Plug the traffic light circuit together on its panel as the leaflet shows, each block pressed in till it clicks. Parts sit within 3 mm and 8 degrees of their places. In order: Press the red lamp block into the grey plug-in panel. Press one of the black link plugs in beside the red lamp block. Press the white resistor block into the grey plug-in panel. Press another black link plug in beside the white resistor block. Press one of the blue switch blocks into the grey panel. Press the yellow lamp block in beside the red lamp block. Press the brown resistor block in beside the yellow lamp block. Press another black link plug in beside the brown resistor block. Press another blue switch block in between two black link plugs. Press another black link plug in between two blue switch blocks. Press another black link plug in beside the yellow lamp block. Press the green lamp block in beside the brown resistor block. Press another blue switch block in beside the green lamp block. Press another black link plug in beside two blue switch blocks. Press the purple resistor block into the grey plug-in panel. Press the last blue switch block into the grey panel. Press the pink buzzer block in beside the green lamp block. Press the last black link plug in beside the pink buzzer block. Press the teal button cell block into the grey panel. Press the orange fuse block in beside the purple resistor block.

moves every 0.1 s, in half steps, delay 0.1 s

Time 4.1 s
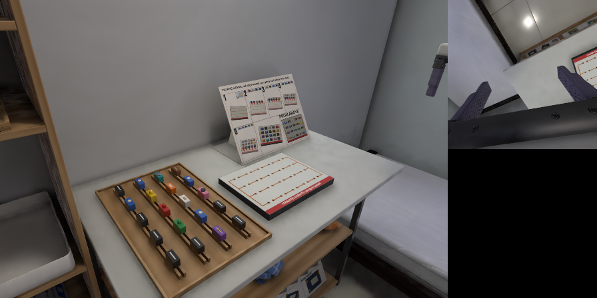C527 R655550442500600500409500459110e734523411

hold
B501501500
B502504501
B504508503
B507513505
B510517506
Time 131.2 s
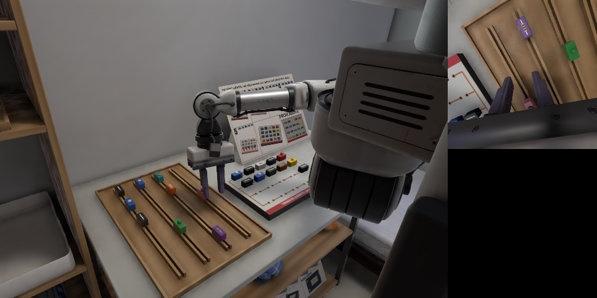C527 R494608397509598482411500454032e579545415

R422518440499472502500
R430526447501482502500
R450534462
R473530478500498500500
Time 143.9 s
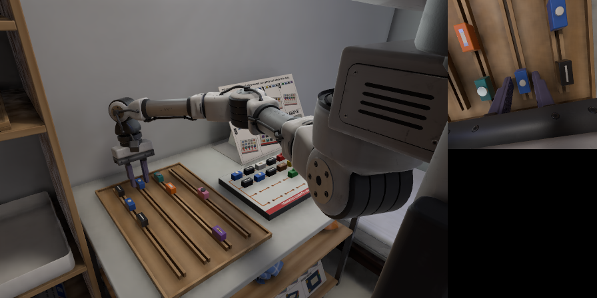C527 R437622429513598484423500437032e517555416

hold
R500500500500500500468
hold
hold
hold
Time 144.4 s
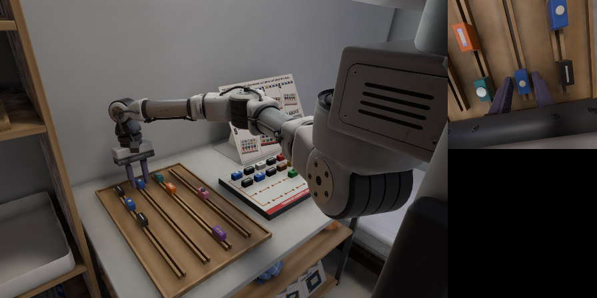C527 R437623429513598485423500437031e517555416

hold
hold
R500488500
R501466502
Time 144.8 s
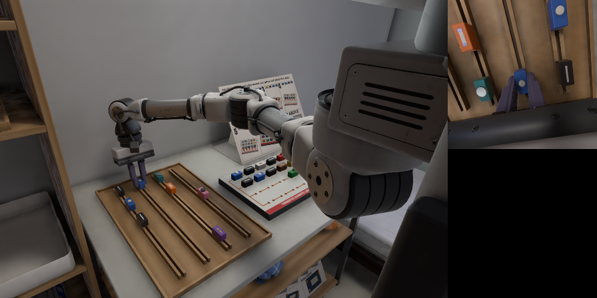C527 R437622429513598485423500437017e517555416

R507440502500502500500
R521424502500506500500
R545428504498514501500
R568448506498526501500
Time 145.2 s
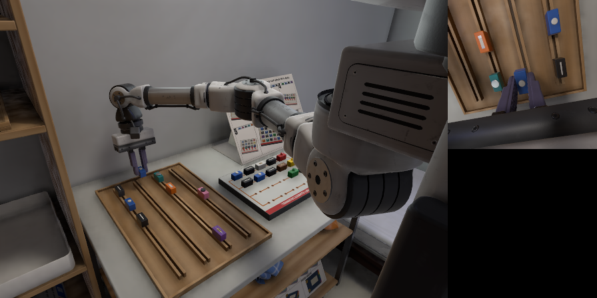C527 R440610429512598485421500439017e519550417

R585470506498534501500
R591484506500538500500
R591488508499538498500
R591490508498538499500
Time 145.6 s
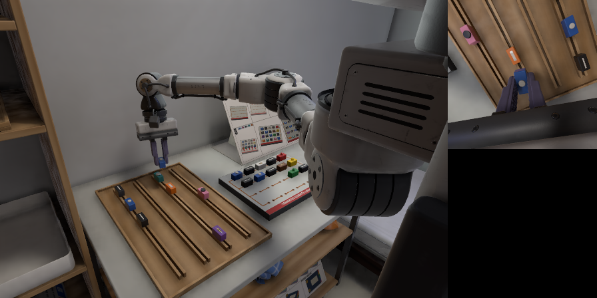C527 R457604431508598482408500460017e538546421

R591492508498540501500
R591492508500540500500
R591492508500538500500
R589494509498538501500
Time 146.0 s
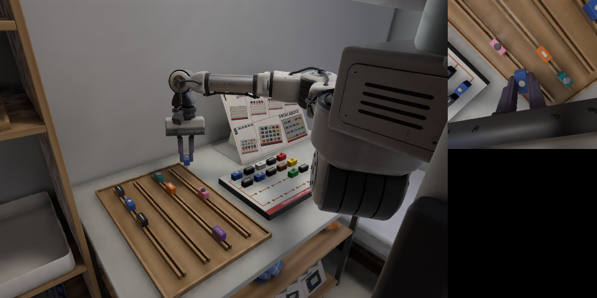C527 R476602433502598481401500487017e560544420

R591496508498538499500
R591496508499538498500
R591496508500540500500
R591498508500540500500
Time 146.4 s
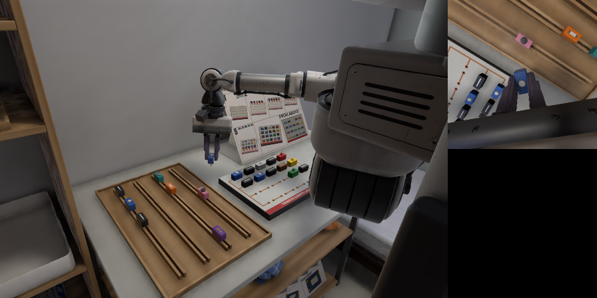C527 R494601434497598480401500514017e579543415

R592502510500538500500
R592502510499538498500
R592504510498538499500
R591504508498538501500
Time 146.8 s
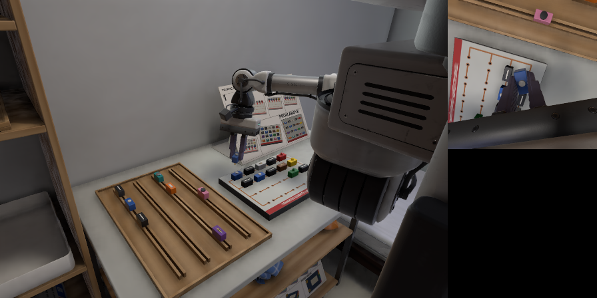C527 R514602436492598482409500541017e597543406

R591506508500538500500
R592506510500538500500
R592510510499538498500
R594514510499536498500
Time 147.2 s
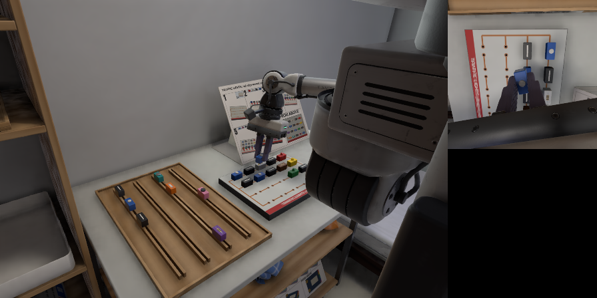C527 R532603438487598484423500564017e611543394

R583528508500530500500
R564550507500520500500
R541562505500510500500
R518554504
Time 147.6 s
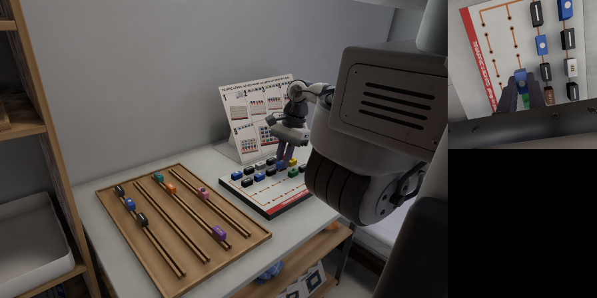C527 R548610440484598487437500577017e621546384

R504534501
hold
hold
R500500500
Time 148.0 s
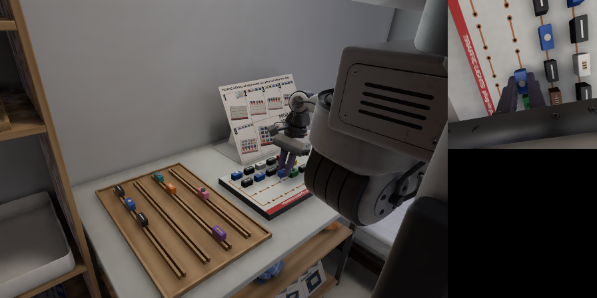C527 R549617440484598487437500578017e621550383

hold
R499502498
R499506498
R499510498
R500512500
R500512500
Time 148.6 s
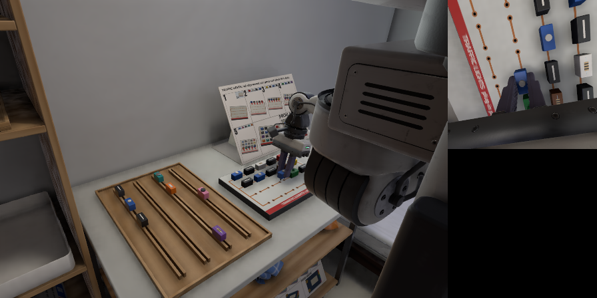C527 R549618440484598487437500578017e622550383

R500512500
R500512500
R500512500
R500512500
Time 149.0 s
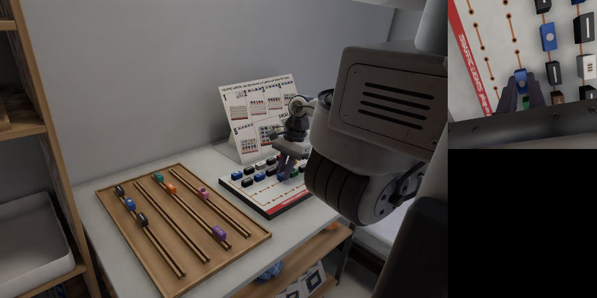C527 R549620440484598487437500578017e621551383

R500512500
R500512500
hold
hold
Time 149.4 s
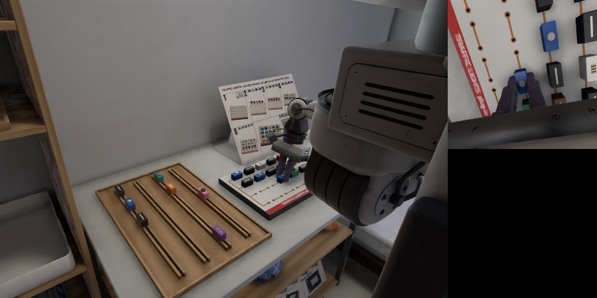C527 R549622440484598487437500578017e621552383

R500502500
hold
hold
hold
R500500500
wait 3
R500500500500500500515
hold
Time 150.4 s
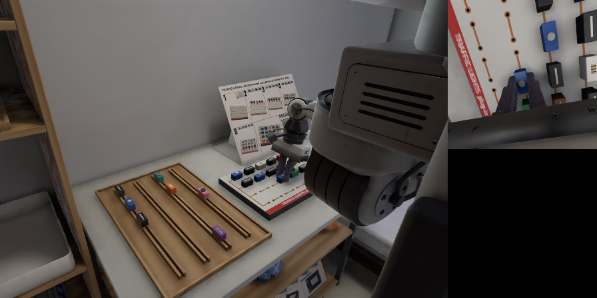C527 R549622440484598487437500578017e621552383

hold
hold
hold
R500486500
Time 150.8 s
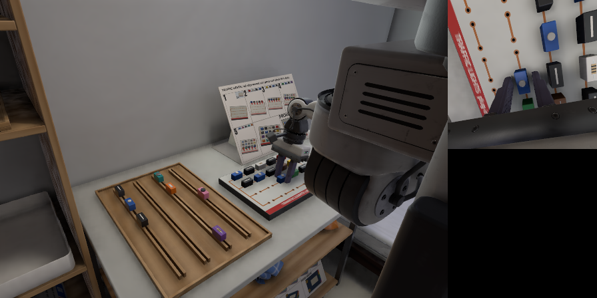C527 R549622440484598487437500578032e621552383

R498464499
R488444493500498500500
R473436485500494500500
R452446476500484500500
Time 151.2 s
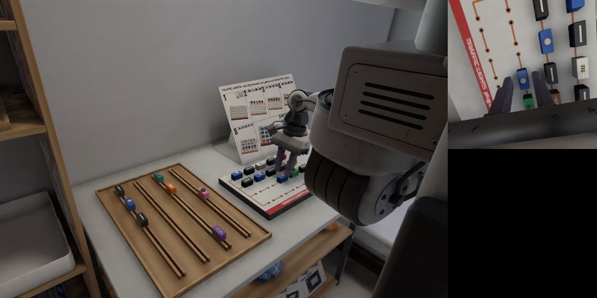C527 R547614439484598487436500577032e621549383

R435466466500474500500
R425484460500466500500
R425492460500462500500
R427494462500462500500
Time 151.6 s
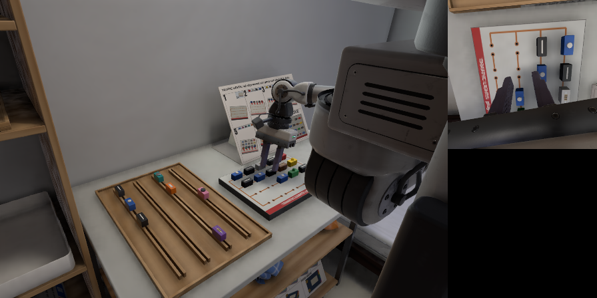C527 R534607432487598485423500564032e617545388

R427494462500462500500
R427496462500462500500
R427496462500464500500
R427498462498464501500
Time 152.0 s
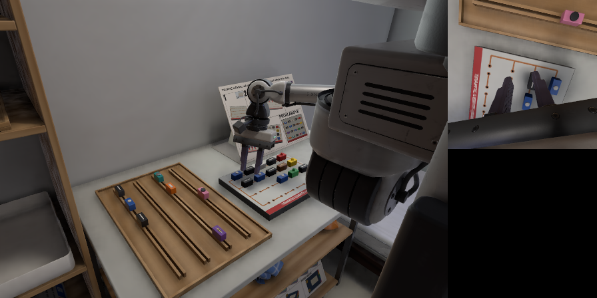C527 R519606424492598482408500540032e608544397

R427498462498462501500
R427500462501462502500
R427500462501462502500
R427500462500462500500
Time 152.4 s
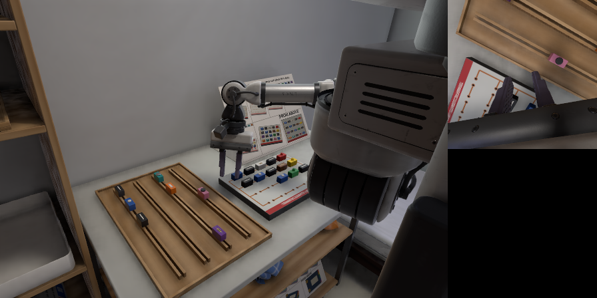C527 R504606416497598480401500515032e596544407

R427502462500462500500
R427504462500464500500
R430506463500464500500
R428506464500462500500
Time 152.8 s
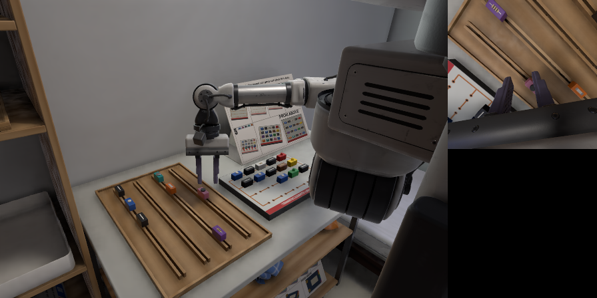C527 R489606408503598480401500488032e581545415

R428508464500462500500
R427508462501462502500
R430508463501464502500
R428508464500464500500
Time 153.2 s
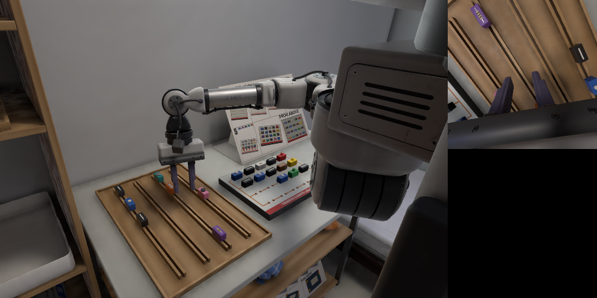C527 R474608401508598482408500461032e562546420

R428510464500464500500
R421514459500466500500
R416520457500474500500
R428528464501484502500
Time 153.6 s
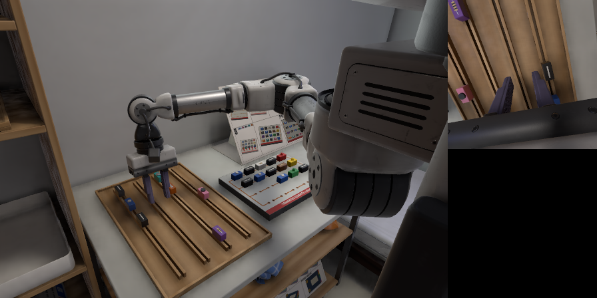C527 R459610393513598484420500440032e543547421

R454534475
R480528489
R493512496
hold
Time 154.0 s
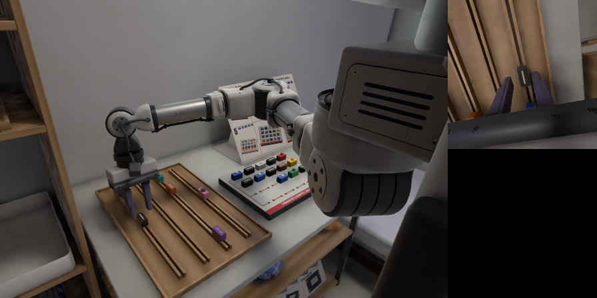C527 R450616388513598485423500436032e531550420

hold
R501514502
R500528500
R502532499
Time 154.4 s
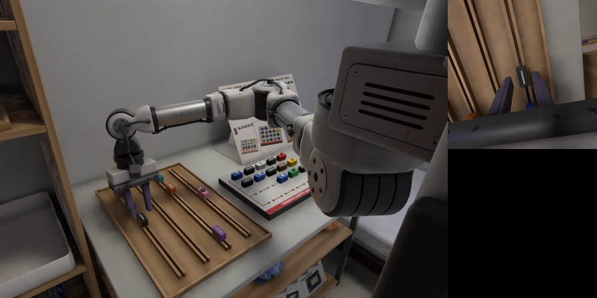C527 R450618388512598485423500437032e531551420

R500526500
R500518500500498500500
R500510500
R500504500
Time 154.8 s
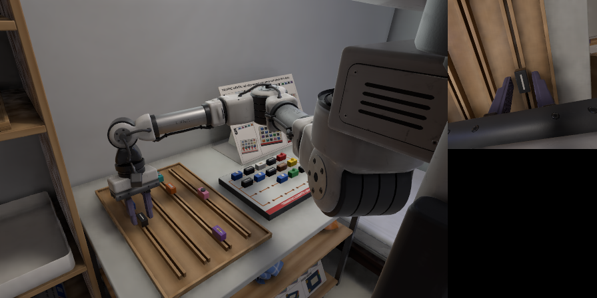C527 R450622388512598485423500436032e530554419

hold
R500500500500500500468
hold
R500500500
hold
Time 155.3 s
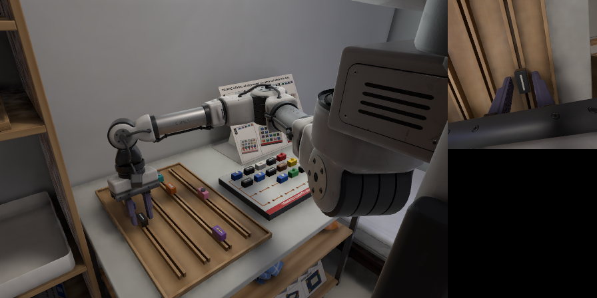C527 R450623388513598485423500436028e530554419

hold
hold
R500496500
R500478500
R502454501500502500500
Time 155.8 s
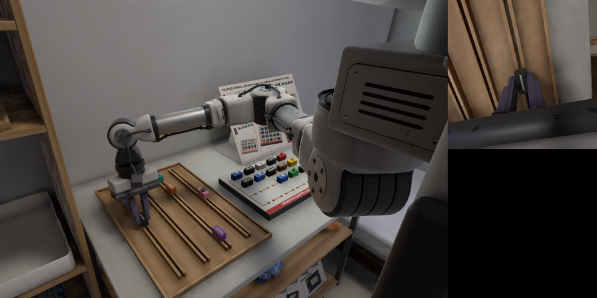C527 R450623388513598485423500436017e530554419

R512432507500506500500
R526424514500512500500
R546438523499522498500
R562458529498532499500
